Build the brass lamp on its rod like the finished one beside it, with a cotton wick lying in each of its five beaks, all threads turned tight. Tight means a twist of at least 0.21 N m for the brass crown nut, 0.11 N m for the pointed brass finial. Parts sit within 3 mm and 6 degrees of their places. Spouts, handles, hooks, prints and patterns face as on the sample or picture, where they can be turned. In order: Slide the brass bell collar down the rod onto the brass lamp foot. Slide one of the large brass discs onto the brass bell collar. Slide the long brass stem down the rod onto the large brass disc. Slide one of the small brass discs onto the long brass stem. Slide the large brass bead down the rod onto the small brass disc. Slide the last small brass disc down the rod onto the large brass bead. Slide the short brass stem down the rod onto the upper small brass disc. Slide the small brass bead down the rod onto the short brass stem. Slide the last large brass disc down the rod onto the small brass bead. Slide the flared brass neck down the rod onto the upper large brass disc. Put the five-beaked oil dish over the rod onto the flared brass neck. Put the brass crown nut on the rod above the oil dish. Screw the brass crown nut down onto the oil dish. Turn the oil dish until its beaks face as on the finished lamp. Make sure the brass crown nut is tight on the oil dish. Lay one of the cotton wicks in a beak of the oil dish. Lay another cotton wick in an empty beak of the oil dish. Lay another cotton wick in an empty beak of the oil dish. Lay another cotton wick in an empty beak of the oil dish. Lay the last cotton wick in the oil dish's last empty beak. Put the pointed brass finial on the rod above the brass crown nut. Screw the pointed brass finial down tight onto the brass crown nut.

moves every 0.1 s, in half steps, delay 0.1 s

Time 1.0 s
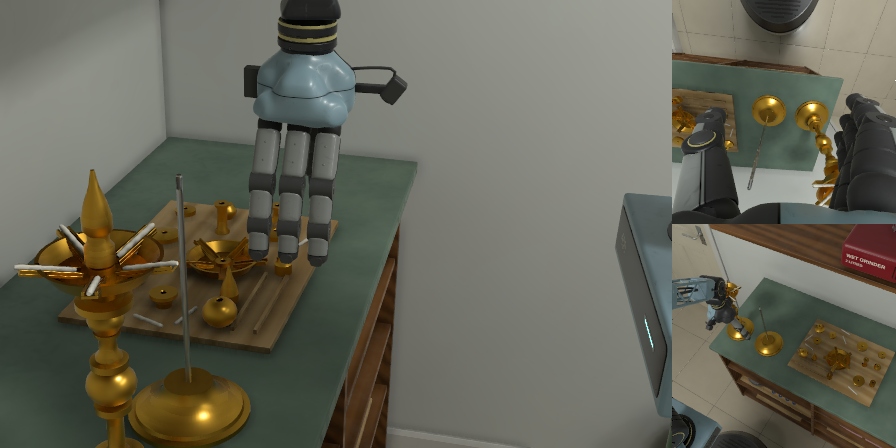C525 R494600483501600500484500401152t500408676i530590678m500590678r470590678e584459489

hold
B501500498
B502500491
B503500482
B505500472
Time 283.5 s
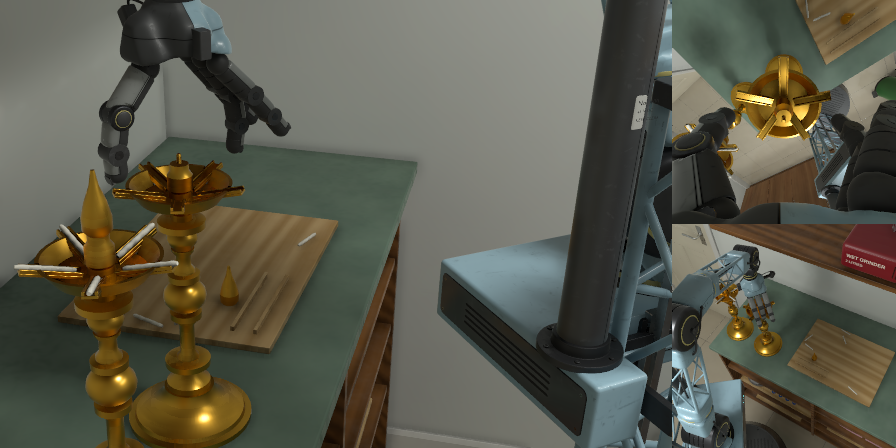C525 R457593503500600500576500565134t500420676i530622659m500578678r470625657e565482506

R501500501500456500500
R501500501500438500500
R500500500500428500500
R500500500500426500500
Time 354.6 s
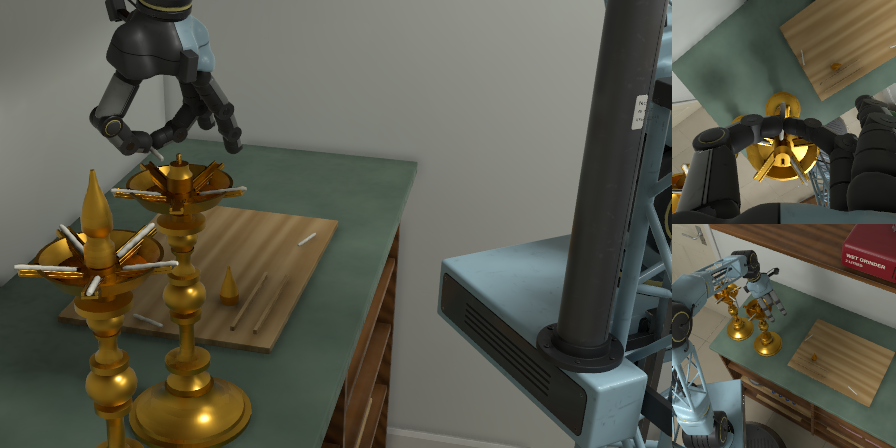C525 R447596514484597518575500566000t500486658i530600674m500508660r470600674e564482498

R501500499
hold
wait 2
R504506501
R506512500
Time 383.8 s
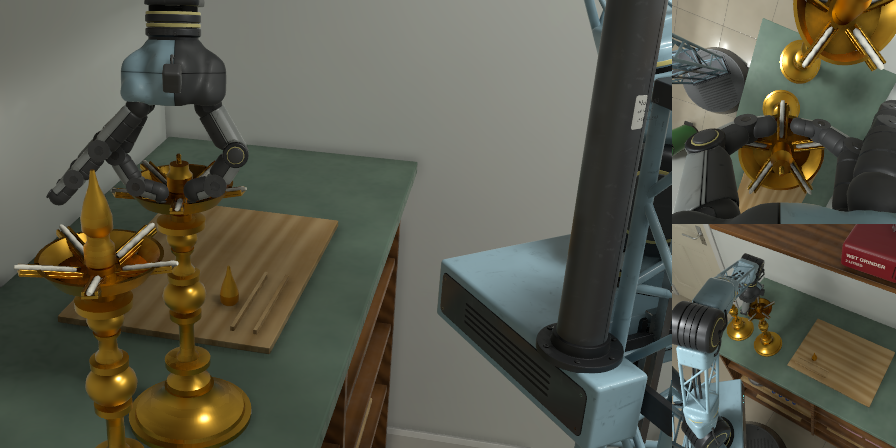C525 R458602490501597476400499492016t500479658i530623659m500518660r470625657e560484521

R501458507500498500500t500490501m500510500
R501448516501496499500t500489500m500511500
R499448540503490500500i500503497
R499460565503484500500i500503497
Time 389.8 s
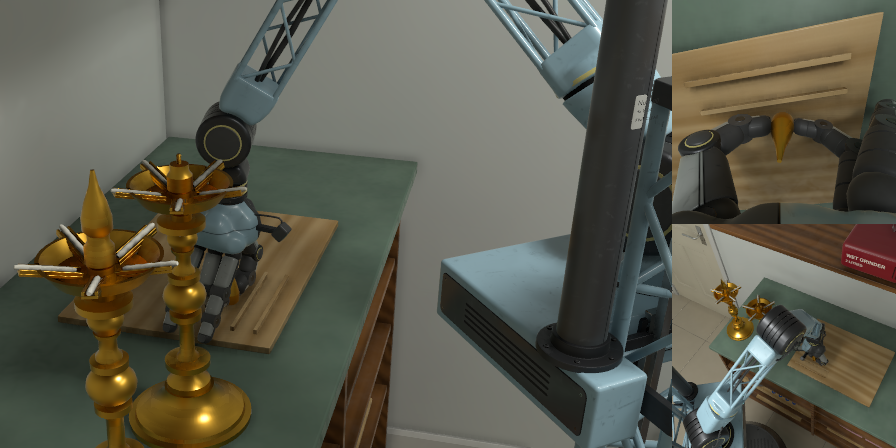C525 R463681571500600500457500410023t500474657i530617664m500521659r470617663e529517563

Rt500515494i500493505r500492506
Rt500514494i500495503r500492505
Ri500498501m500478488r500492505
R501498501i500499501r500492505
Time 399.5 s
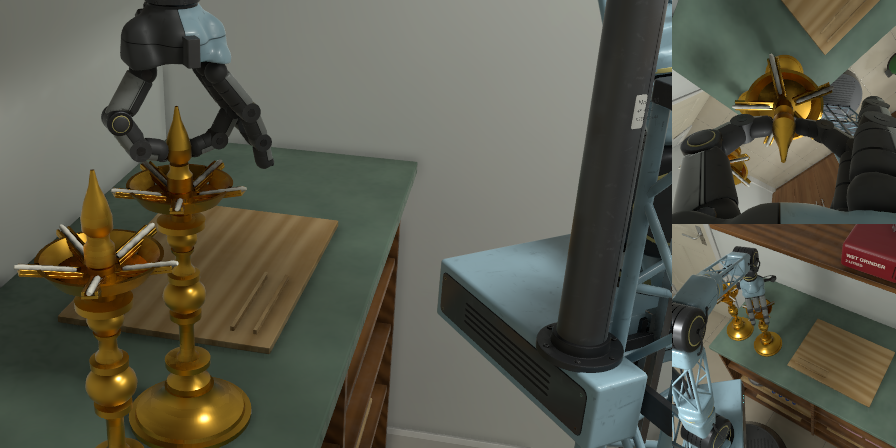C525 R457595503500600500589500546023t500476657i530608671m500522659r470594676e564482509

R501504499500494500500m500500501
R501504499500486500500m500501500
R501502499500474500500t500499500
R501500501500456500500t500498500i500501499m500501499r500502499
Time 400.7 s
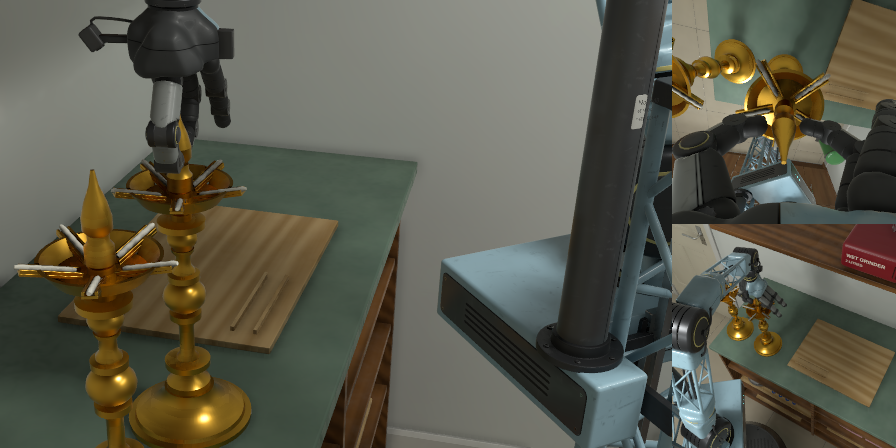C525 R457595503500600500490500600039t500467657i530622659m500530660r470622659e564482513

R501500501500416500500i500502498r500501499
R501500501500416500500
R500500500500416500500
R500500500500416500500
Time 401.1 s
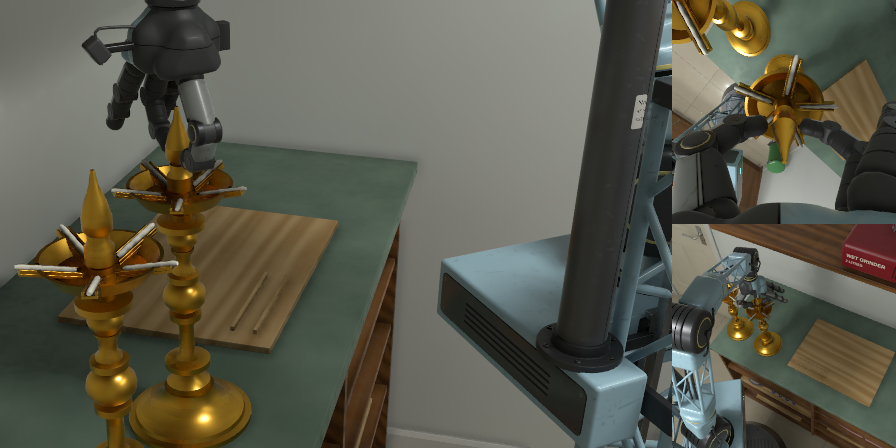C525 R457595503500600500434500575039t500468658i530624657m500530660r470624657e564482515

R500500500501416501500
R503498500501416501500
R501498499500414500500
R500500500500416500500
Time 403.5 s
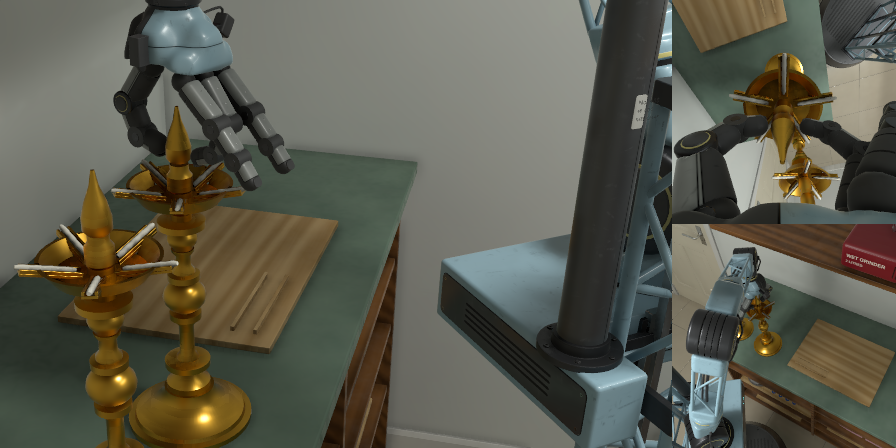C525 R457595503500600499585500448039t500468658i530625657m500530660r470624657e562486533

hold
Rt500503500m500498500
Rt500506500m500494500
Rt500510500m500491500
Rt500510500m500489500
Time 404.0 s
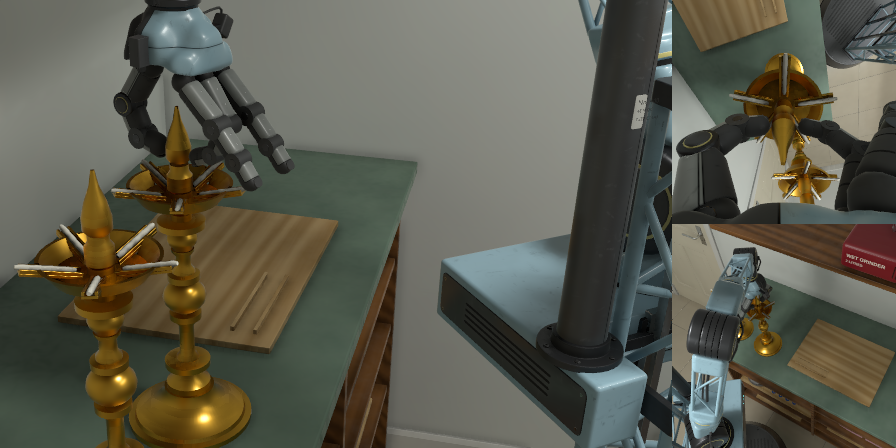C525 R457595503500600499585500447029t500473658i530625657m500525660r470624657e562486533

Rt500500499i500498501m500497499r500499501
Rt500504496i500493505m500491494r500495505
Rt500509493i500493506m500483489r500493506
Rt500512493i500492506m500481489r500492506
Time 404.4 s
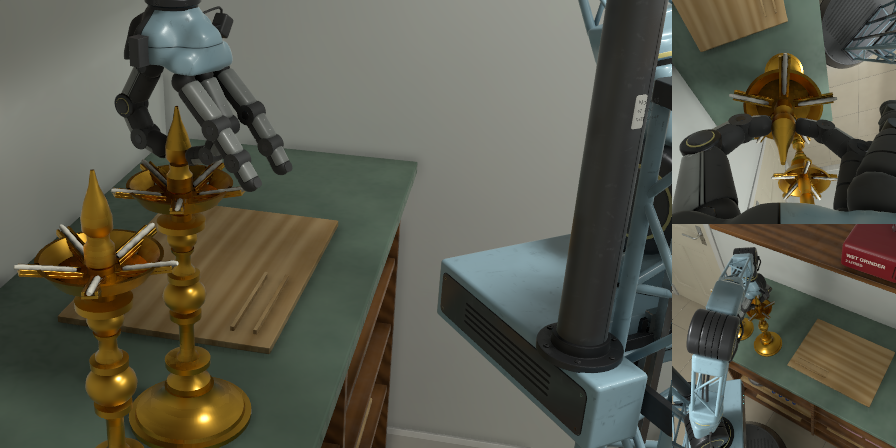C525 R457595503500600499585500447025t500474657i530619661m500522659r470621660e562486533

R501498501500504500500t500514494i500492506m500480490r500492506
R501496501500514500500t500513495i500492506r500492506
R500496500500530500500i500492505r500492505
R501498499500550500500i500492505m500479490r500492505
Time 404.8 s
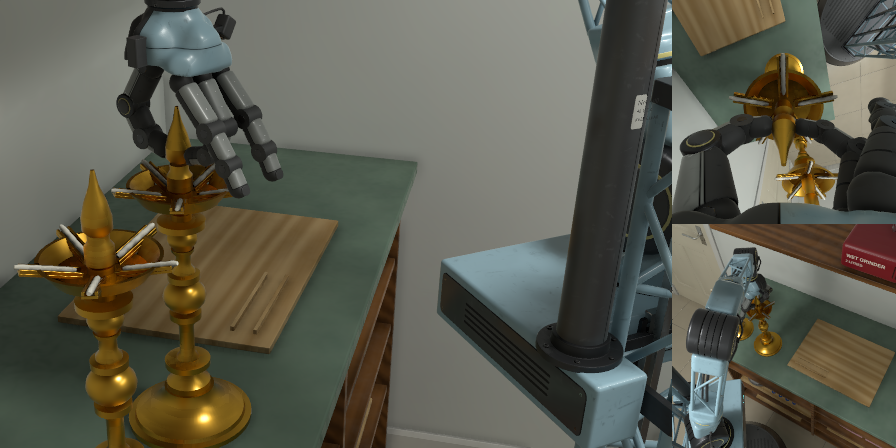C525 R457595503500600499579500438024t500475657i530610668m500522659r470611668e562486532

R503498500500568500500i500492505r500492505
R503498500500580500500i500492505r500492505
R503498500500586500500i500492504r500492505
R501498499500588500500i500492504r500494503
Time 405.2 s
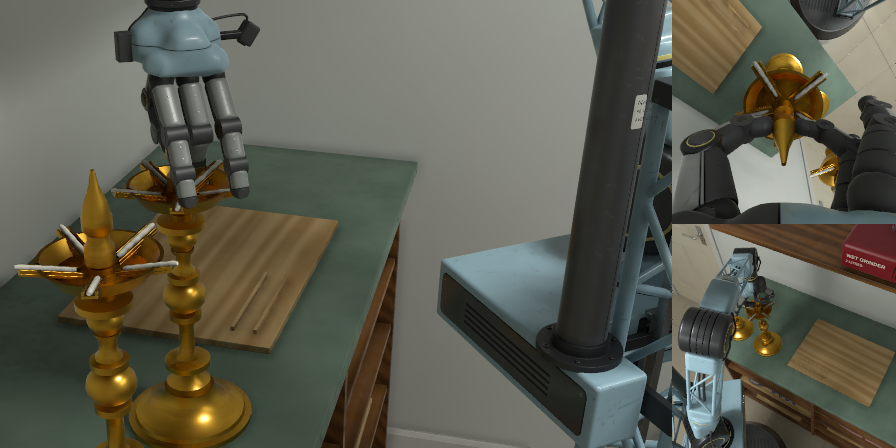C525 R457595503500600500534500406024t500475657i530601673m500522659r470601674e563484527

R501498499500590500500
R501498501500590500500
R503498500500588500500i500498501r500498501
R503498500500588500500
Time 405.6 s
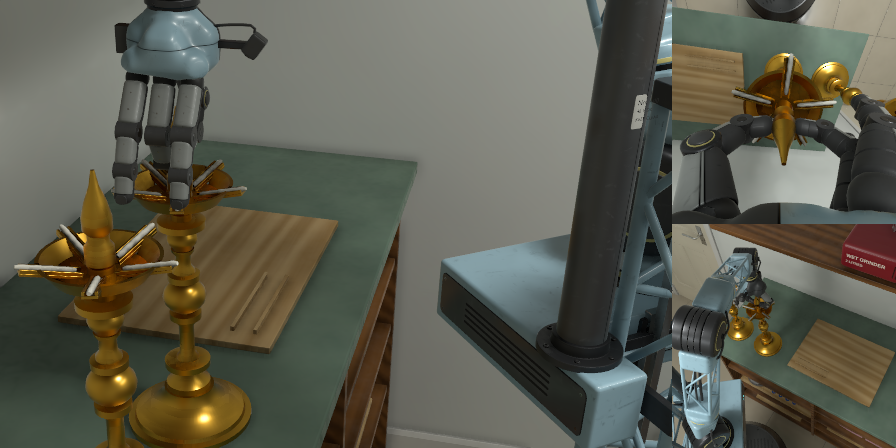C525 R457595503500600500469500405024t500475657i530595676m500522659r470598675e563484523

R503498500500588500500
R503498500500586500500
R503498500500584500500
R503498500500584500500
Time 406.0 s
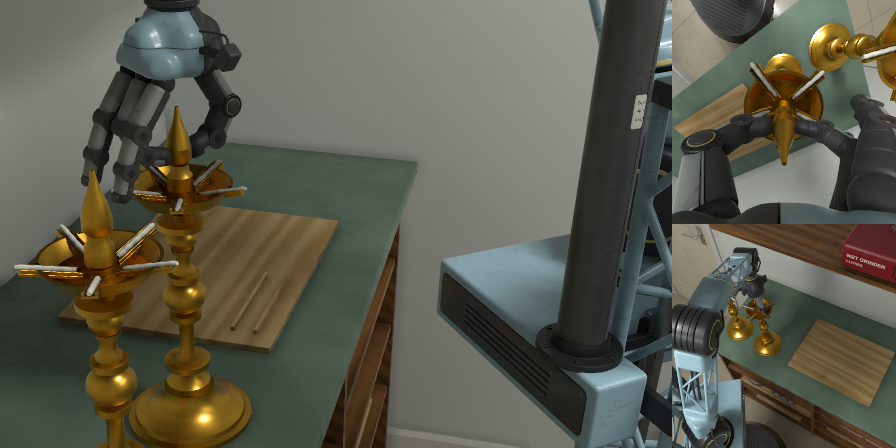C525 R457595503500600500418500442024t500475657i530595676m500522659r470596676e563483520

R503498500500586500500
R503498500500586500500
R503498500500584500500
R503498500499584501500
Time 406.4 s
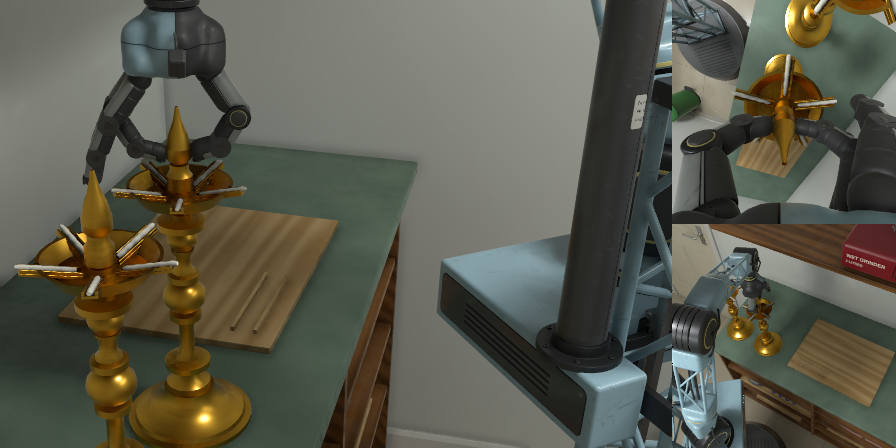C525 R457595503500600500400500502024t500475657i530595676m500522659r470596676e564483517

R501498499499584501500
R501498499500586500500
R503498500500586500500
R501498499500584500500
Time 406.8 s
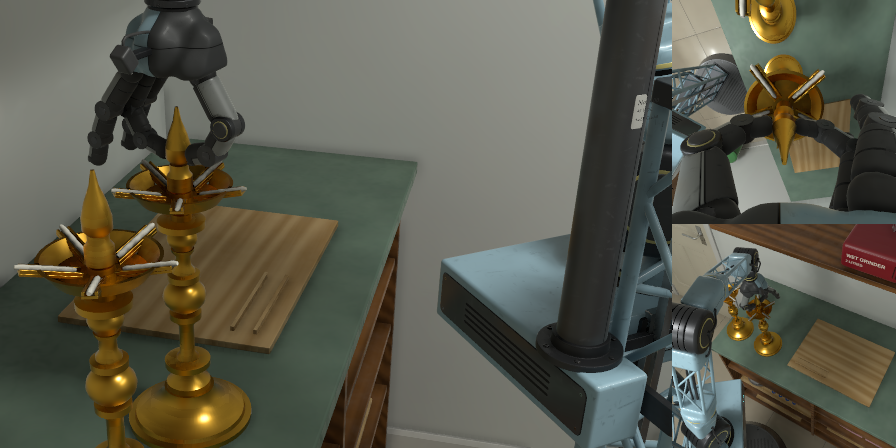C525 R457595503500600500421500561024t500476657i530595676m500522659r470596676e564482515

R501498499500584500500
R501498499500586500500
R501498499500586500500
R501498499499584501500
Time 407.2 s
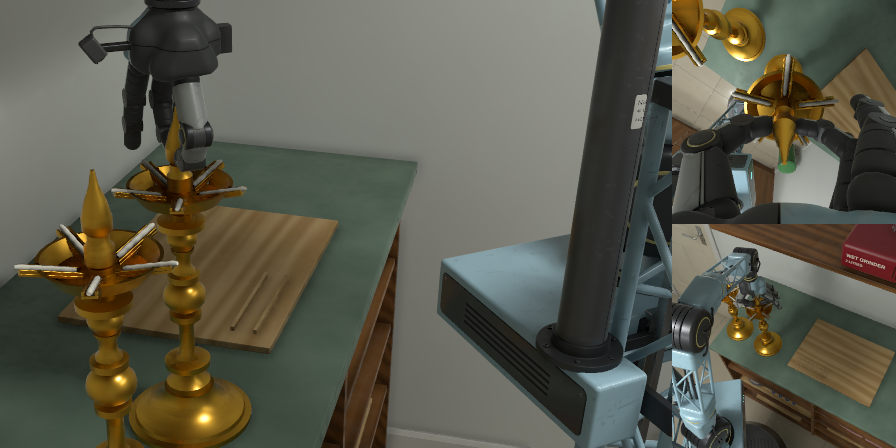C525 R457595503500600500472500596024t500476657i530595676m500522659r470596676e564482513

R501498499499584501500
R503498500500586500500
R500498500499586499500
R500498500500584500500
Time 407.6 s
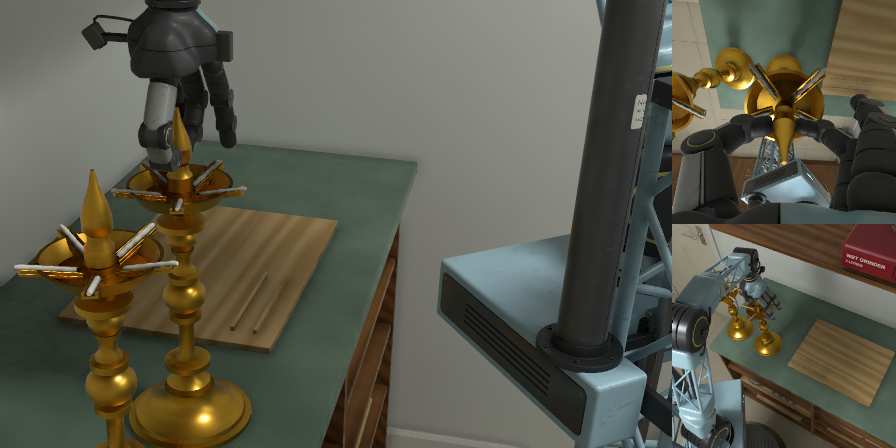C525 R457595503500600500534500594024t500475657i530595676m500522659r470596676e564482511

R501498499500584500500
R501498499499580501500
R501498501499570501500
R503498500500552500500
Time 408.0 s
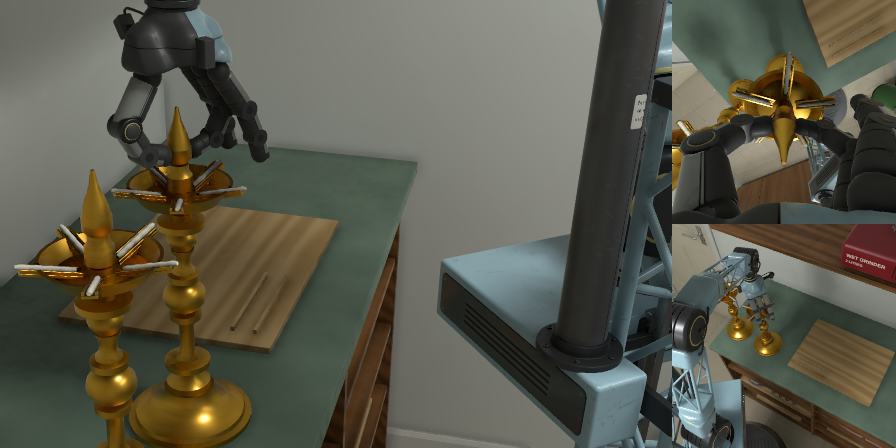C525 R457595503500600500580500560024t500475657i530595676m500522659r470596676e564482510

R501498499500534500500
R500498500500518500500
hold
hold
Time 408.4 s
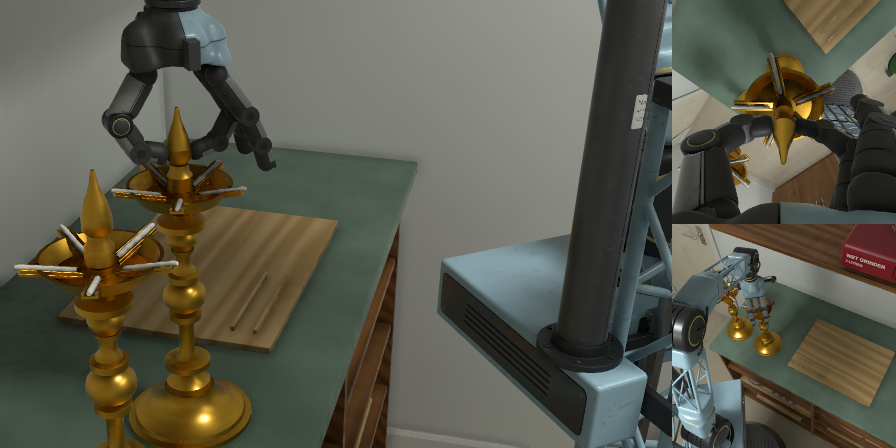C525 R457595503500600500589500546024t500475657i530595676m500522659r470596676e564482509

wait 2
Rt500507497m500489495
R501498499500498500500t500499500m500499500
R501498499500496500500m500500501
R503498500500494500500m500500499
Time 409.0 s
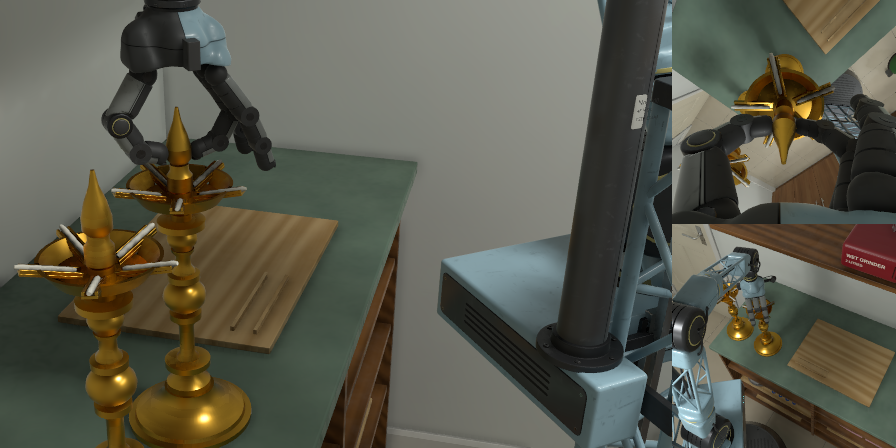C525 R457595503500600500589500546025t500475658i530595676m500523660r470596676e564482509

R501498501500486500500t500499499m500500499
R500500500500474500500m500501499
R500500500500456500500t500495500i500502499m500505500r500502499
R501500501500438500500t500493500i500515492m500507500r500515492
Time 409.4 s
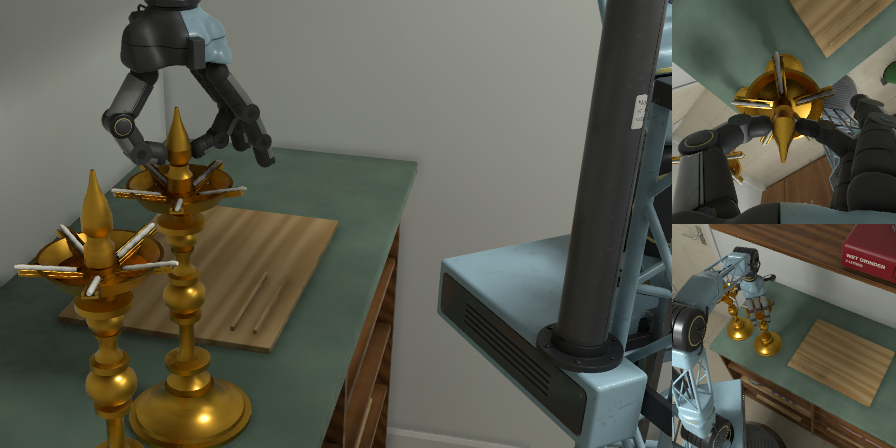C525 R457595503500600500581500559029t500473657i530595676m500525660r470596676e564482510

R501500501500426500500t500495500i500517491r500517490
R500500500500418500500t500498500i500516490m500502500r500516490
R500500500500416500500i500516489r500512491
R500498500501416501500t500500501i500513490r500512490
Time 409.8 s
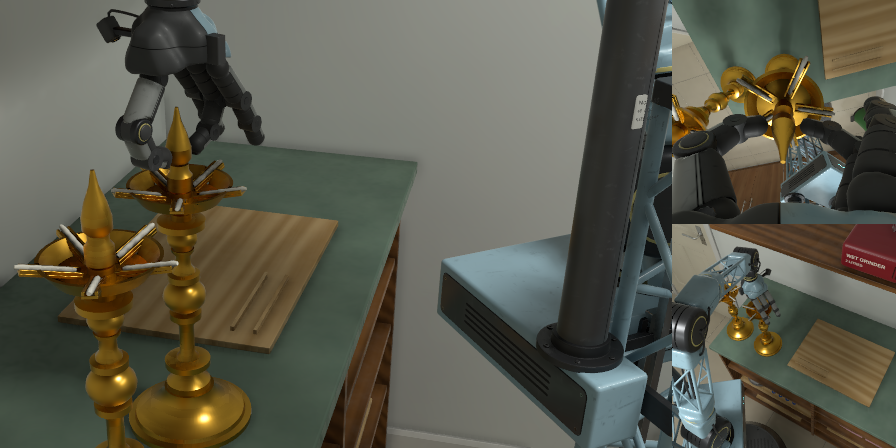C525 R457595503500600500537500593040t500468657i530612667m500531660r470613666e564482512

R501498499501416501500r500509492
R503498500500416500500i500503497r500506495
R500500500500416500500i500504496
R499500501500416500500
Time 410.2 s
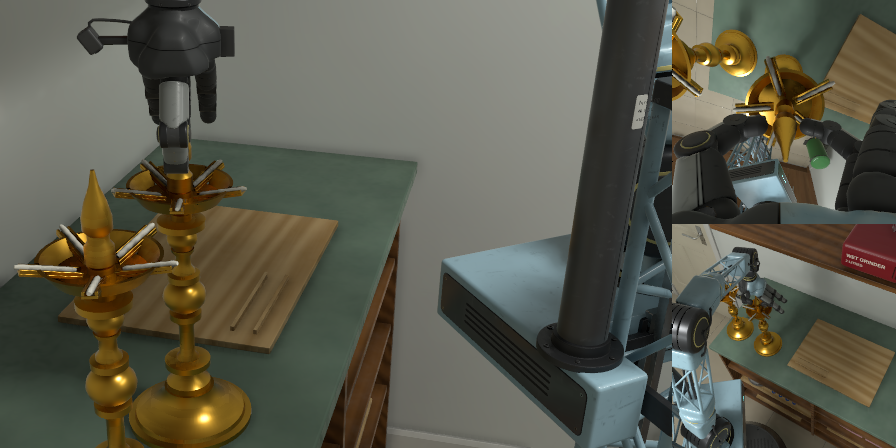C525 R457595503500600500483500599039t500468658i530621660m500530660r470623658e564482513

R500500500500416500500
R503500500500416500500i500503497
R501500501500414500500
R501500501500414500500
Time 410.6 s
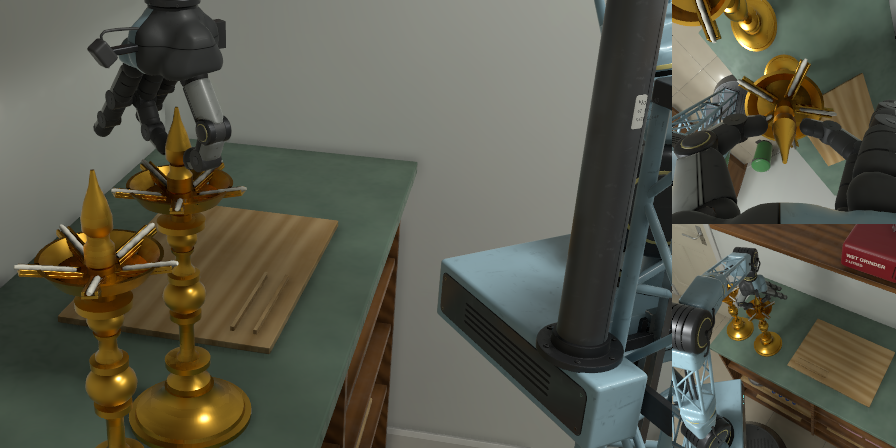C525 R457595503500600500428500570039t500468658i530621660m500530660r470624657e564482515

R500500500500416500500i500503497
R500500500500416500500
R500498500500416500500i500503497
R500500500500416500500i500503497
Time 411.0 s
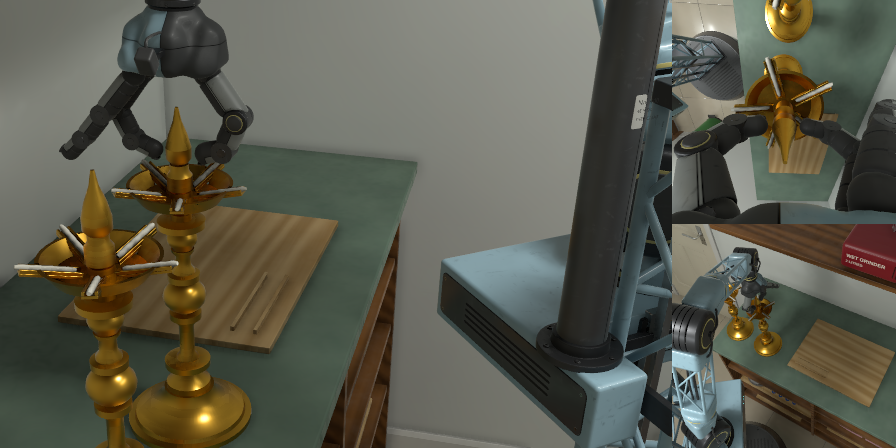C525 R457595503500600500400500506039t500468658i530619662m500530660r470624657e564483517

R501500501500416500500i500503497
R501500501501416501500i500507494
R500500500501414501500
R501500499500414500500
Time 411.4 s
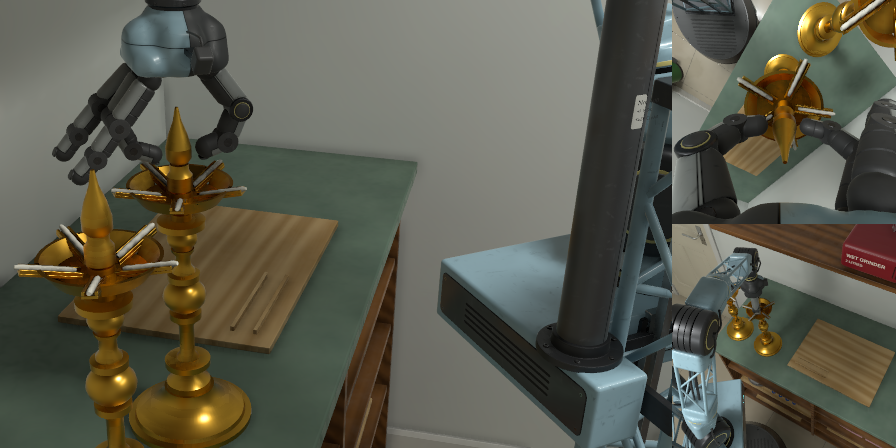C525 R457595503499600500416499446039t500468658i530620661m500530660r470624657e564483520

R500500500501412499500i500503497
R501498501501412499500
R500498500500412500500
R500500500500412500500
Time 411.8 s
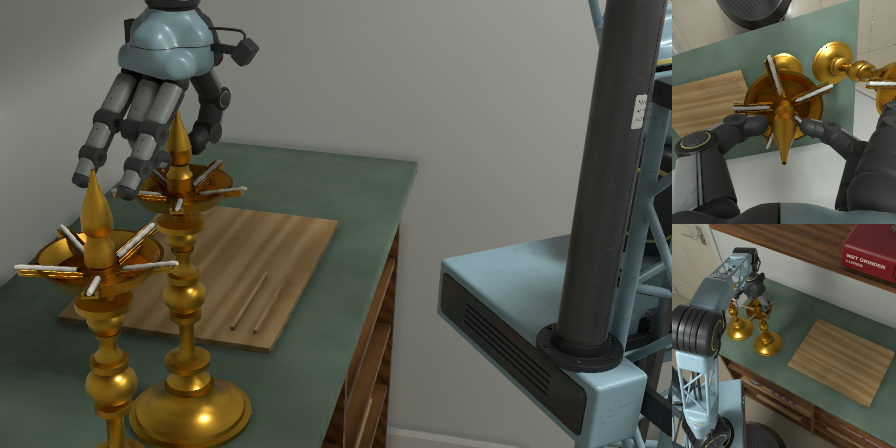C525 R457595503500600500466500406039t500468658i530624657m500530660r470624657e563484523

R500500500500412500500
R500500500500414500500
R500500500501414501500
R501500501501412501500
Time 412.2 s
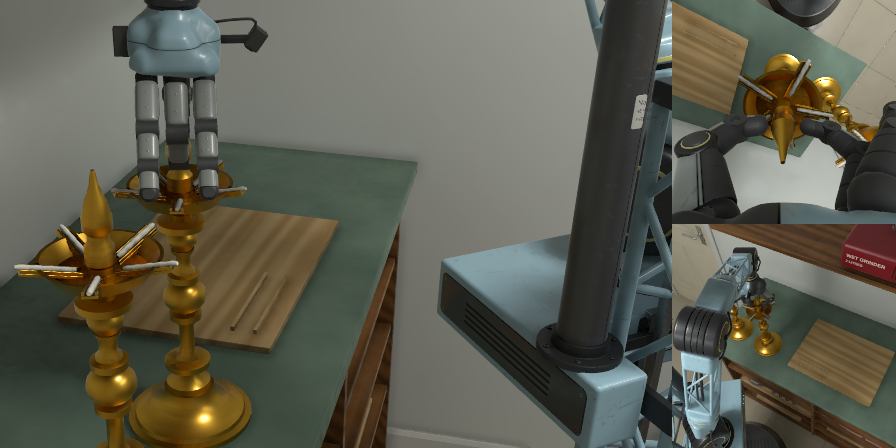C525 R457595503500600500530500405039t500468658i530625657m500530660r470624657e563484527

R500500500500418500500
R500500500500426500500
R500500500500444500500
R501498499500462500500
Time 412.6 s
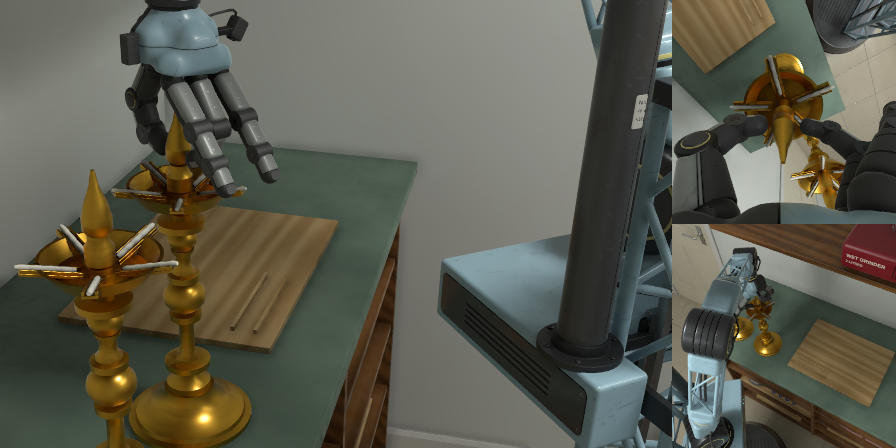C525 R457595503500600500578500437039t500468658i530625657m500530660r470624657e562485532

R500500500500480500500
hold
hold
hold
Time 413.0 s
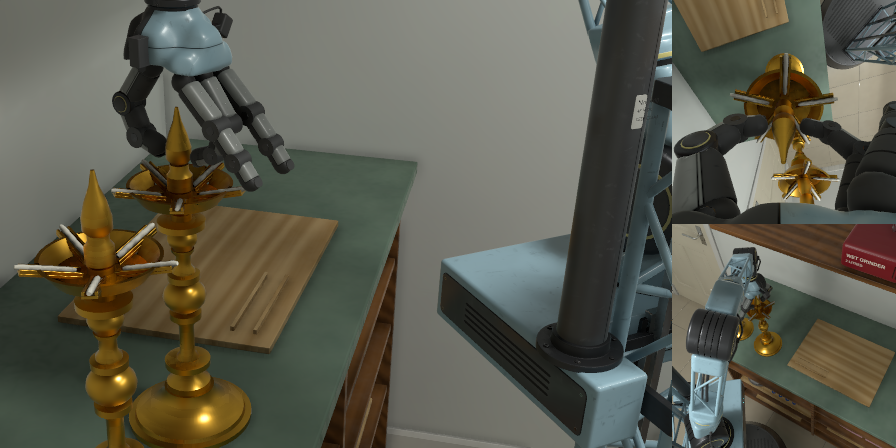C525 R457595503500600500585500448039t500468658i530625657m500530660r470624657e562486533

Rt500503500m500498500
Rt500507500m500494500
Rt500510500m500491500
Rt500507500
Rt500501499i500498502m500497499r500498501
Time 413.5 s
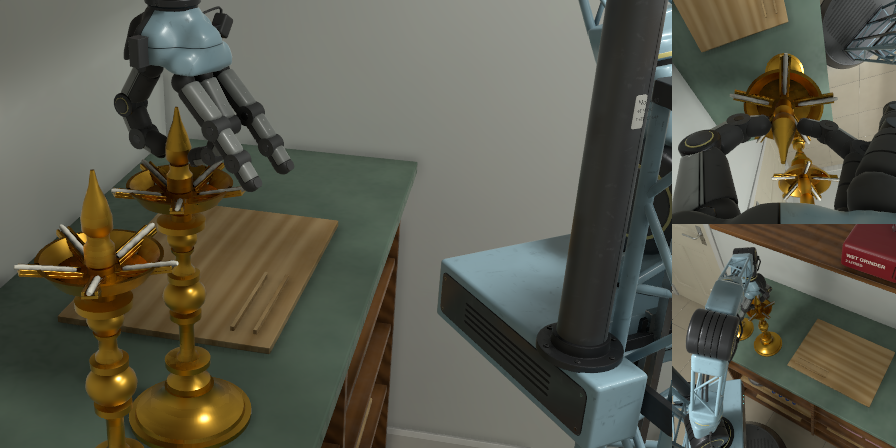C525 R457595503500600500585500447027t500474658i530625657m500524660r470624657e562486533

Rt500504496i500493506m500490494r500494505
R503500500t500510494m500482490r500493506
Rt500511493i500492506m500481489r500492506
R501498501500504500500t500514494i500492506m500480490r500492506
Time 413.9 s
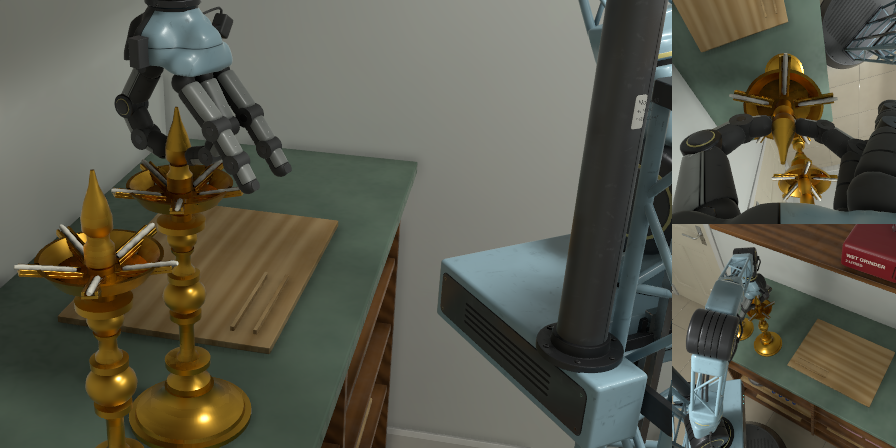C525 R457595503500600500585500447024t500475657i530620661m500522659r470620661e562486533

R501496501500514500500i500492506m500480490r500492506
R500496500500530500500i500492505r500492505
R501498499500550500500i500492505r500492505
R503498500500568500500i500492505r500492505
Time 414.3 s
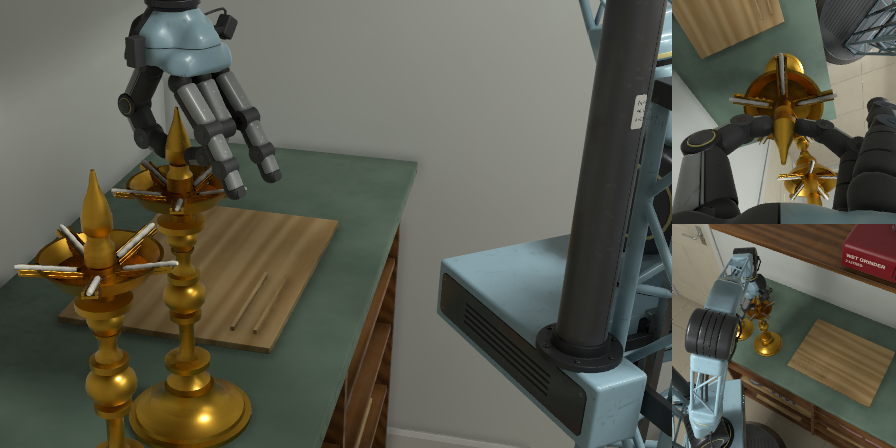C525 R457595503500600500576500435023t500476657i530609669m500522659r470609669e562485531

R503498500500580500500i500492505r500492505
R503498500500586500500i500492505r500492504
R503498500500588500500
R503498500499590501500r500496502
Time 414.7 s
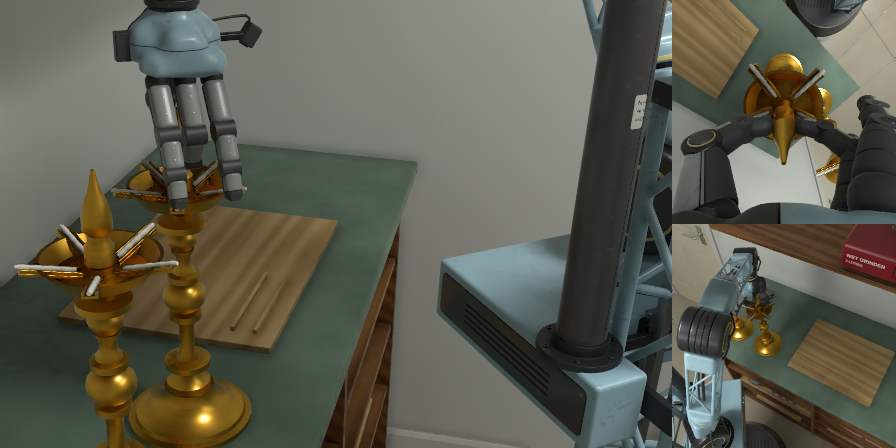C525 R457595503500600500526500404023t500476657i530600674m500522659r470599674e562484526

R503498500499590501500i500499500r500496502
R503498500500590500500
R503498500500588500500
R501498499500588500500i500498501m500479489r500499500
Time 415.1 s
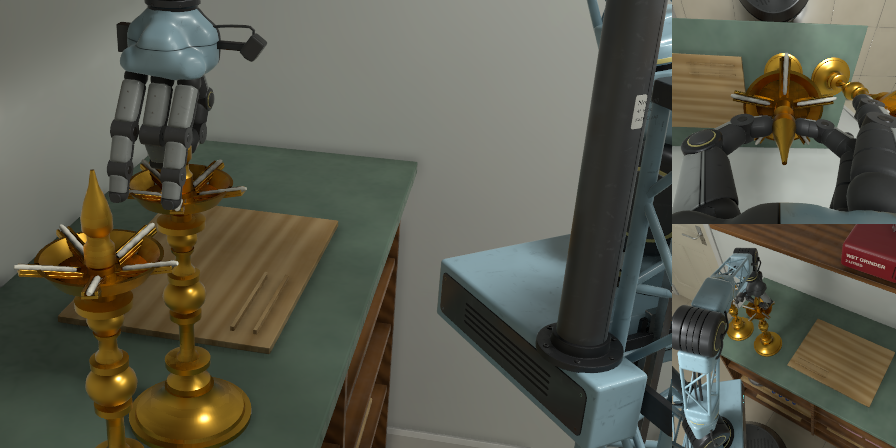C525 R457595503500600500461500408023t500476657i530598675m500522659r470595676e563483522

R503498500500586500500
R503498500500586500500
R501496499500584500500
R501498499500584500500
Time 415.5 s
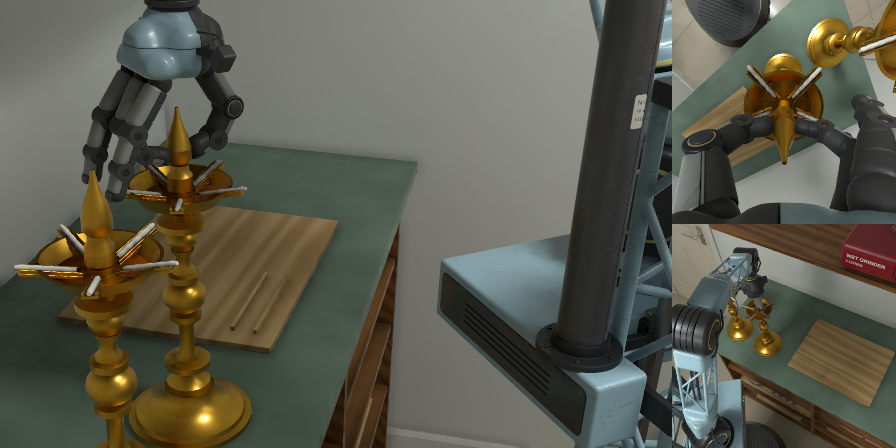C525 R457595503500600500414500449023t500476657i530596676m500522659r470594676e563483519

R501498499500586500500
R501496499500586500500
R501498499499584501500
R501498499499584501500
